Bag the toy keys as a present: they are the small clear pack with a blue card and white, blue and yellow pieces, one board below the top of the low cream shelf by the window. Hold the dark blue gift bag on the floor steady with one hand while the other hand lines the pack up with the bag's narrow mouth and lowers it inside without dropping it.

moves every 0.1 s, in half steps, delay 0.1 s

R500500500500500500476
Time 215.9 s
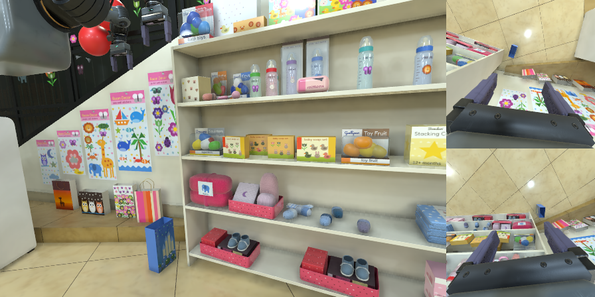C509 R432427500500600500405500532094e459356429 L361436581500600500405500532094e325377514

R510502500502500501500 L500510500499506502500
R527504497503500502500 L500526500499516502500e487496505
R553510491507502505500 L503552500498532503500e477494508
R578516484510502507500e538520443 L503578502495550507500e485508514
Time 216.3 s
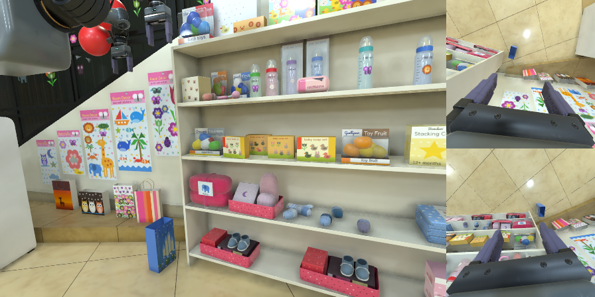C509 R437427500499600502405498532070e460357427 L361440581499600499408499540094e324377515

R592526477510502510500e544530431 L510598500495562507500e492522519
R597538471512502511500e546540428 L515604496498568503500e490532525
R592554467514500512500e552554427 L517602493497570500500e486542530
R581566465512496514500e548558429 L524600490498570499500e486548530
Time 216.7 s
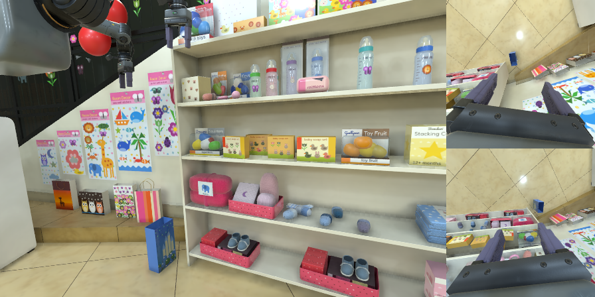C509 R457435494491599511406488533070e470364413 L363462581494600498438498579094e322381519

R564580465513494516500e548572436 L532594486501570496500e485552531
R548592467513492516500 L535590481501570491500e482548529
R525602471514488518500 L541586477503570490500e480546525
R503608478513484519500 L547580475506568487500e482542522
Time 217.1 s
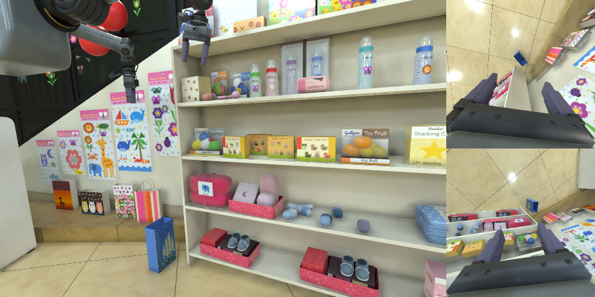C509 R470454487477595520407472525070e482381399 L371483577498600500488499599094e319392525

R480608486513482519500 L554572472510568485500
R462606495514480518500 L558564470513568482500
R443600501514478518500e522624493 L563554466517566480500
R429590506516478519500e512618501 L569544465519564477500
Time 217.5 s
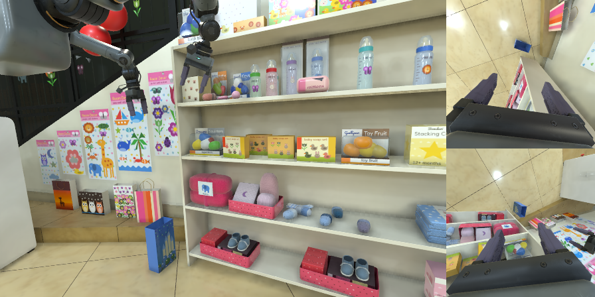C509 R464478484460588525410457507070e490407392 L383499570512599506540489591094e315400529

R417580510517476517500e504616508 L570532464522562476500e483524510
R408570513517474514500e497614518 L571520465527558475500e480522511
R404558515515474513500 L574502469534554473500
R405548516515476513500 L570488471540552472500
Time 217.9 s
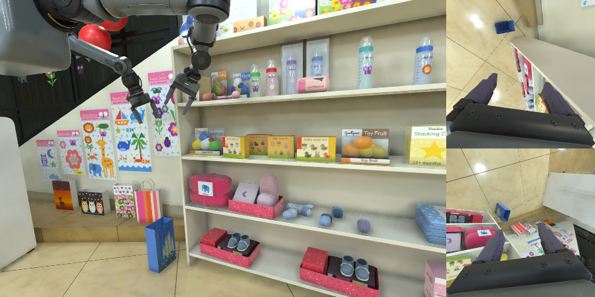C509 R445495487444578526417446484070e492434394 L399505562535593514572464560094e312404531

R421534511512482511500 L562468478547546472500e473508508
R445520505508488506500 L552450488553538474500
R470510504505492503500 L537434499558528477500
L519422511560518481500e470482501
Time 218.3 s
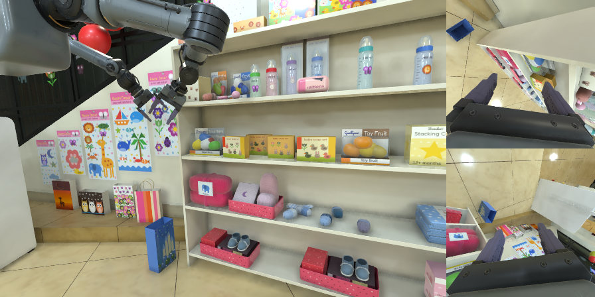C509 R429501489435572524424443469070e489450399 L412496558559575531575435515094e308405532

R498500499 L494414523558508487500e463482501
L470412532558498494500
R500500500 L446412538556490500500e464462492
L427416541551484507500e453472494
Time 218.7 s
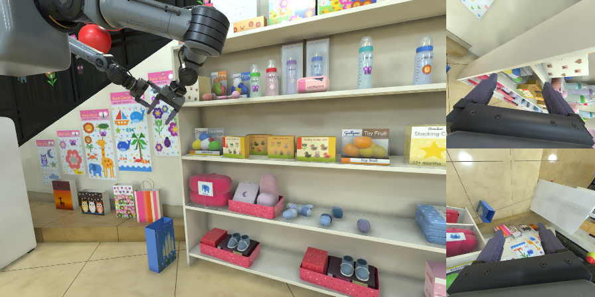C509 R429502489435572524425442468070e489451399 L409477563565550557570431481094e300399532

L411426540544478514500
L400436534538474519500
L393446530530472524500
L388456523523470526500e483482493
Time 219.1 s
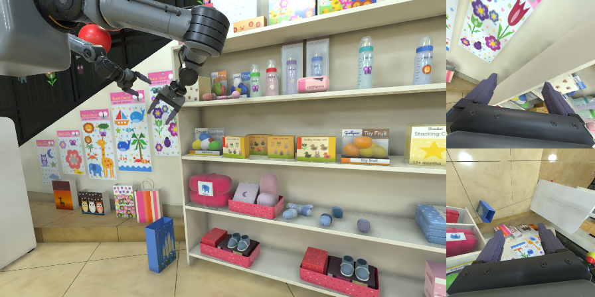C509 R429502489435572524425442468070e489451400 L388461571549535580581448473094e291392530

L384464516518470527500e499484494
L381470509511470530500e518466486
L378476502507470532500e540428465
L377478497504470532500e554402445
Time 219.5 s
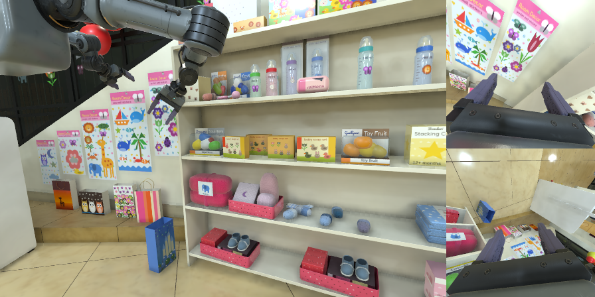C509 R429502489435572524425442468070e489451400 L363453574524532591594470486094e289387527

R500500500 L380482489499470533500e552402434
L385488482495472531500e547414430
L406492480494478525500e537434438
L436496484494484518500e528454454
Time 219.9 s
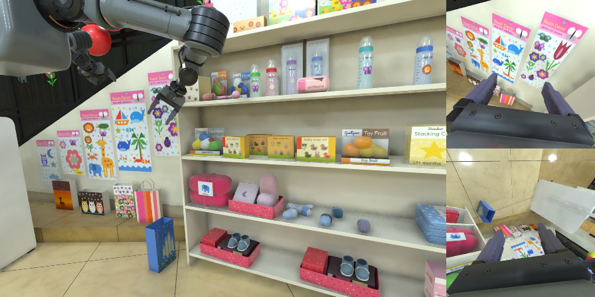C509 R429502489435572524425442468070e489451400 L338450571499535594600493504094e298367514

L463498491496490512500e520474472
L485500497e511490488
hold
hold
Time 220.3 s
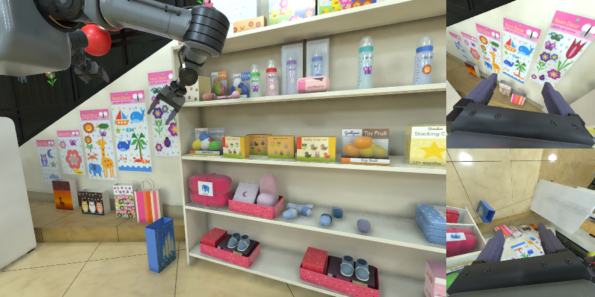C509 R429502489435572524425442468070e489451400 L331450569492537592600500509094e302360507

hold
B500498500
B500494499
B500488499
B500482498
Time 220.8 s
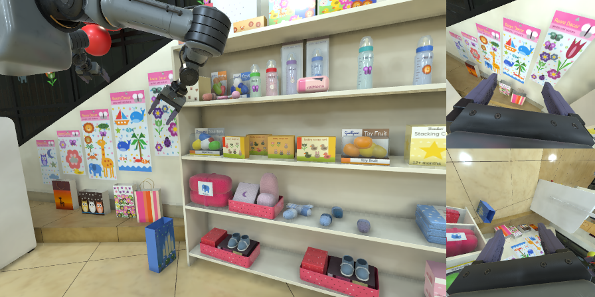C509 R430502488435572524425442469070e490451399 L333450568491537592600500509094e303360507

B500476497
B500470496
B500464496
B500459496
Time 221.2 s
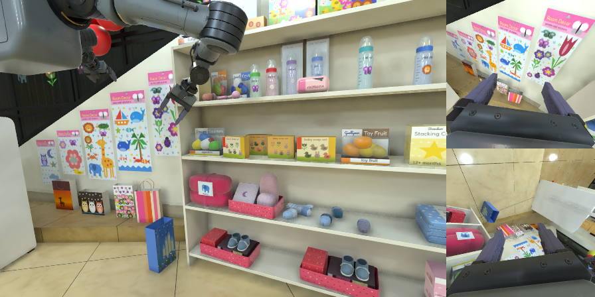C509 R442502484435572525424442469070e499451395 L345450565492537593600500508094e313360504

B500455495
B500450494
B499446494
B499442494
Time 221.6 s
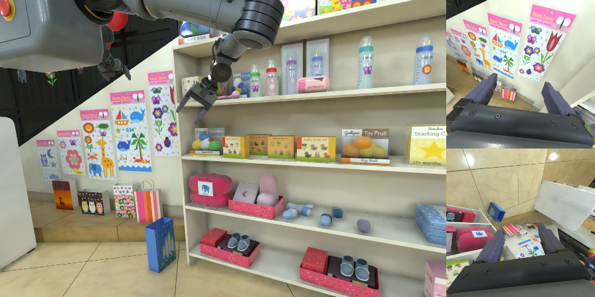C509 R463502476435572526424442471070e518451386 L368450558494537593600500507094e334360498

B500439493
B500436493
B500433493
B499432492
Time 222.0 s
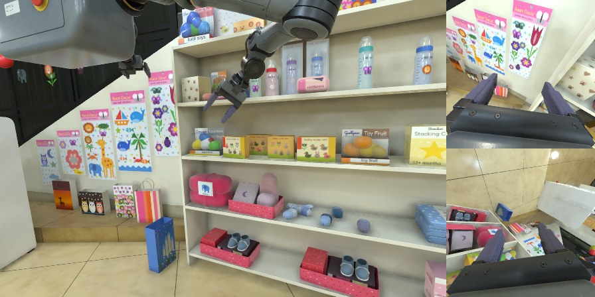C509 R491502464436572527423442472070e543451373 L397449548496537593600500504094e361360489

B499430492
B499429492
B500429492
B500429492
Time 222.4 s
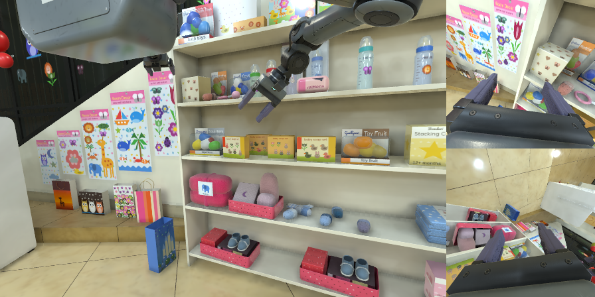C509 R522502450437572529423442474070e571451358 L430450537498537593600500502094e392360479

B499430492
B499431492
B500432492
B500434493
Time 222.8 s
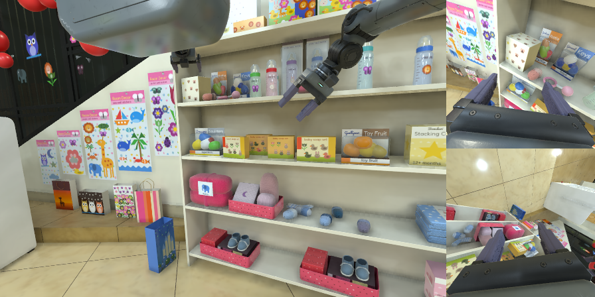C509 R552502435437572530422442476070e599451342 L463450524500537593600500499094e424360467

B500437493
B499440493
B499444494
B500448494
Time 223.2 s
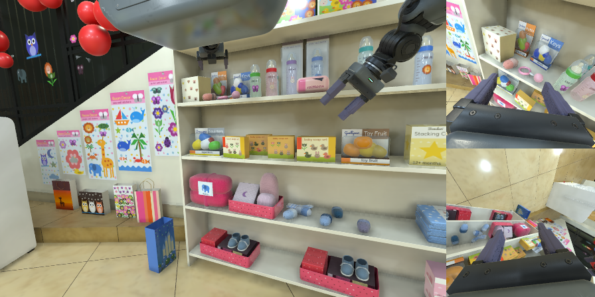C509 R579502422438572532421442478070e624451327 L491450513502537593600500497094e452360456

B500452494
B500456495
B500461496
B500467497
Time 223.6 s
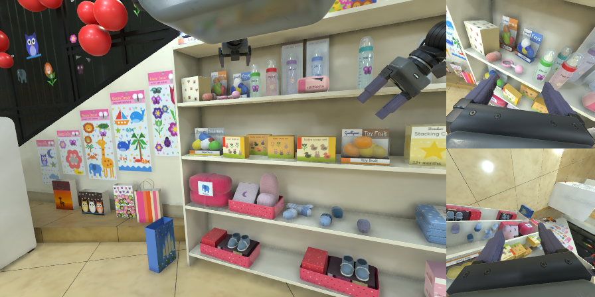C509 R599502411439572533421442479070e644451315 L513450503504537593600500496094e473360447

B500473497
B500478497
B500484498
B500490499
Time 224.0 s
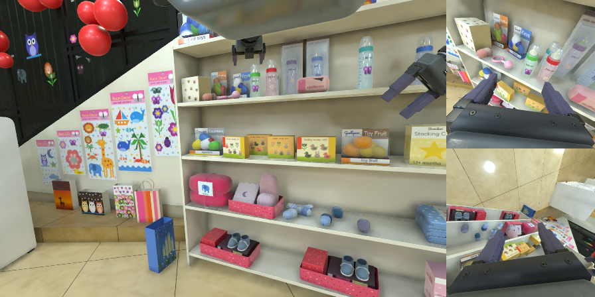C509 R610502405439572533421442480070e655451308 L525450498505537593600500495094e486360442

hold
hold
hold
hold
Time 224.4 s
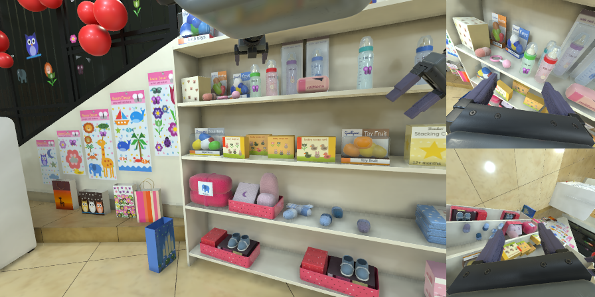C509 R611502404439572534421442480070e657451307 L526450498505537593600500495094e488360441

hold
L496502509500502500500
L491506520500504500500
L484512533497506500500
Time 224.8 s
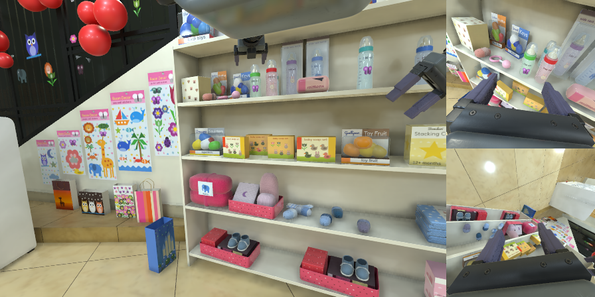C509 R611502404439572534421442480070e657451307 L525450499506537593600500494094e487360441

L479516544494508501500
L471522558494512501500e377540545
L466524569494514501500e335570553
L461526575494514501500e317594540
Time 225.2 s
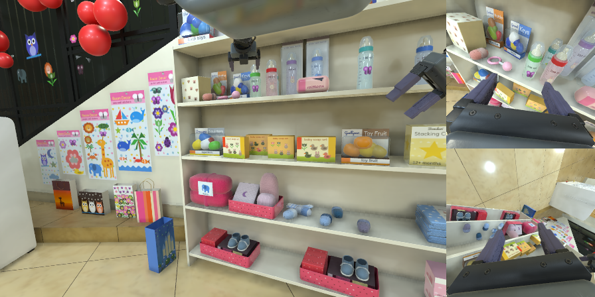C509 R611502404439572534421442480070e657451307 L520454510512541591599501486094e469365449

L462526578496516499500e326606517
L467526577496516499500e360602501
L473522579497514500500e397596496
L485518580497512500500e441576500
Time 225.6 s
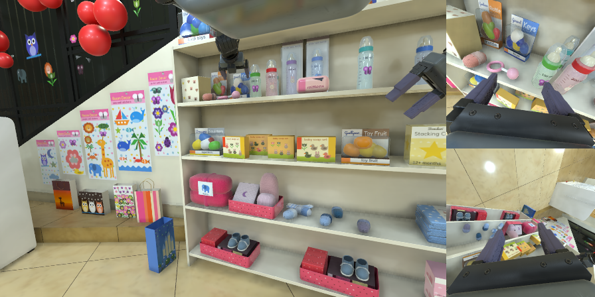C509 R611502404439572534421442480070e657451307 L513460528521544587597500476094e434386454

L495514580498508499500e477558508
L506510578498506499500e502546518
L517510576e521538525
L523506575e532534528
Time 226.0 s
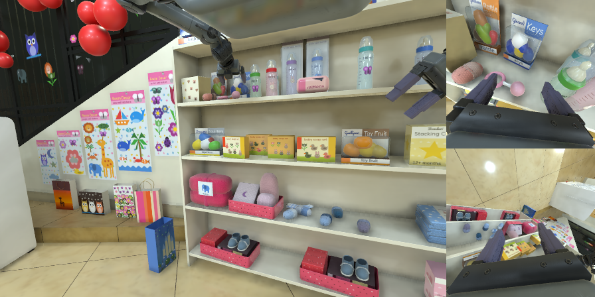C509 R611502404439572534421442480070e657451307 L512463545525546585596500471094e428400456

L524506571e535534527
L522504559e533528523
L521504547e529524518
L516502533e522516513
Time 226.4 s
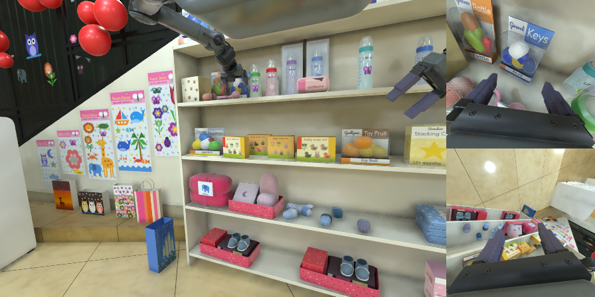C509 R611502404439572534421442480070e657451307 L516464560526546585596500471094e435407462

L509502521
L505500511
hold
hold
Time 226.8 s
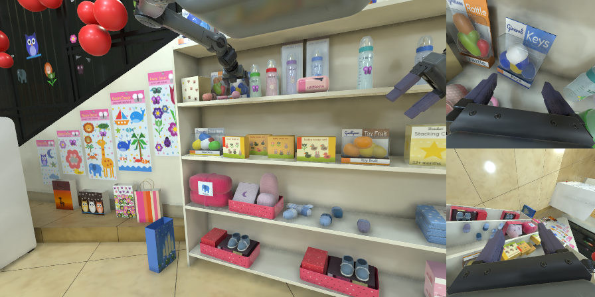C509 R611502404439572534421442480070e657451307 L518465564526546585596500471094e439409464

L507502507
L512502518
L513502526500498500500
L511502533
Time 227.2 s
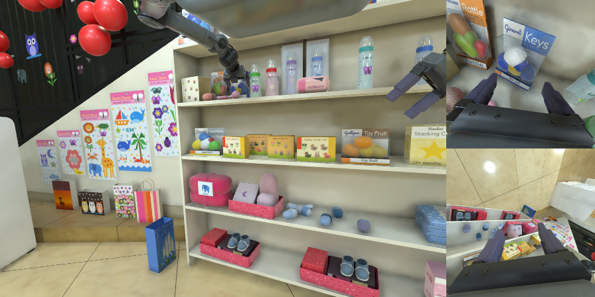C509 R611502404439572534421442480070e657451307 L519465567526545585596500471094e441410465

L511500533
L509498533
L501500526
L496500517
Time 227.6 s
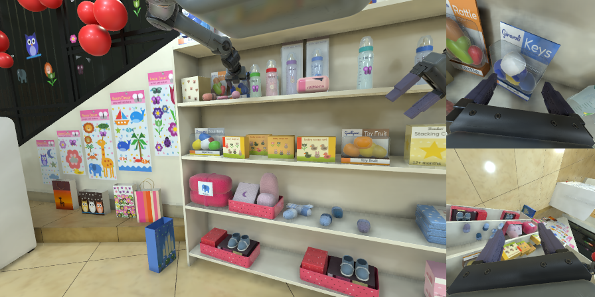C509 R611502404439572534421442480070e657451307 L521465574525546585596500472094e447411467

L488500506500498500500
L483500500500496500500
L476500495500494500500
L470500494500492500500
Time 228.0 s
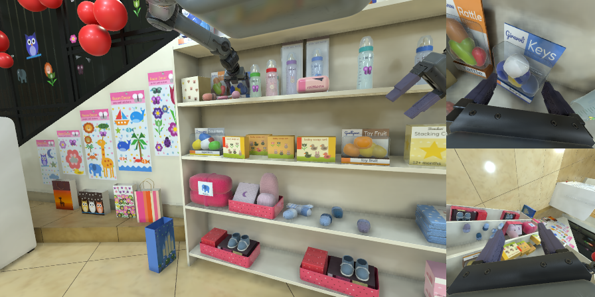C509 R611502404439572534421442480070e657451307 L519465575524546586596500474094e448411467

L469500492500490500500
L467500494500488500500
L469500495502490501500
L469500495500490500500
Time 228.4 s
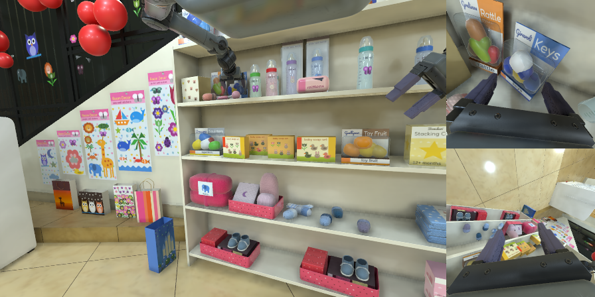C509 R611502404439572534421442480070e657451307 L512465574517545587598500481094e444411466

L468502497500490500500e491494496
L468500500500490500500
L474500501500492500500
L483500500500494500500
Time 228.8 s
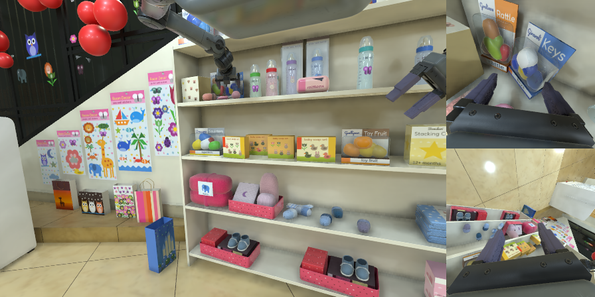C509 R611502404439572534421442480070e657451307 L505465573511545589599500488094e441410465

L490500500
L497500500
hold
hold
L507500497503496500500
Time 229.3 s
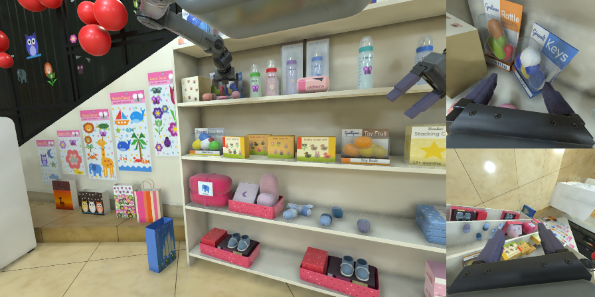C509 R611502404439572534421442480070e657451307 L503465573509545589599500490094e440410465

L514500498504492501500
L523500502504490501500
L530498509503490500500
L532500513501490498500
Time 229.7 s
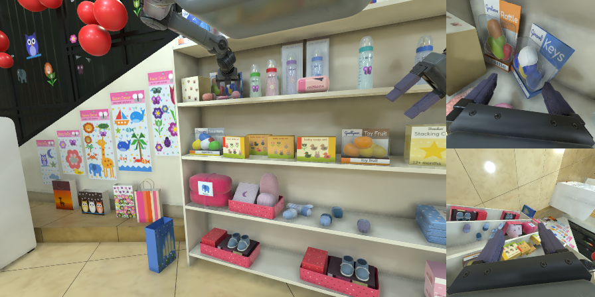C509 R611502404439572534421442480070e657451307 L506465573505543590600500495094e444411466

L531500515500492500500
L525500520502496501500
L514500525500496500500
L506500526500498500500
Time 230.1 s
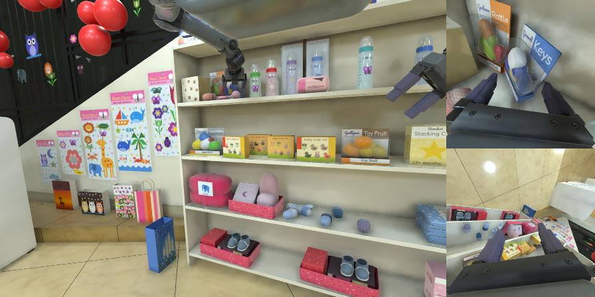C509 R611502404439572534421442480070e657451307 L513465577500542591600500500094e454412469

L500500527
L492502519
L491498509
L487498498
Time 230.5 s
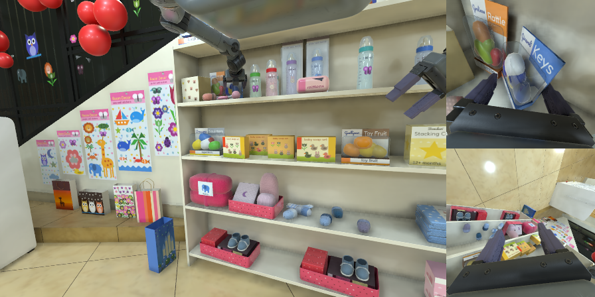C509 R611502404439572534421442480070e657451307 L513465582499542591600500501094e458413470

L484500488
L480500483
L480500486
L490500497
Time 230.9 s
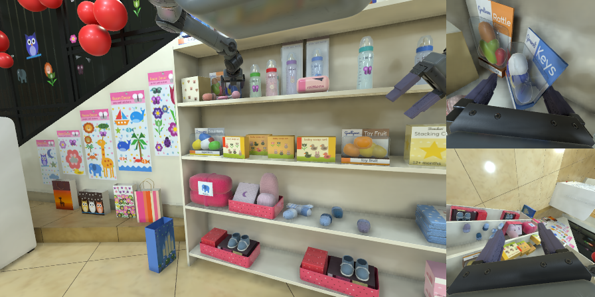C509 R611502404439572534421442480070e657451307 L510465580499542591600500501094e454413469

L499500512
L504500522
L501500530500500500460
L498500530500500500460
